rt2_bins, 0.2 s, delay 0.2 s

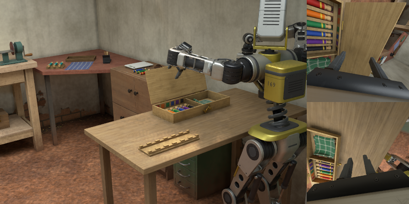R 394 -186 229, 0 7 -100, -82 -56 -4, 31. L 660 143 242, 63 0 -78, 78 10 62, 72. Base. Camera -1274 1376 833, 83 -46 -32, -50 -87 -4

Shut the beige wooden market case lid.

0 122 126 130 126 127 133 182 132 134 133 131 124 130 88 128 128 128
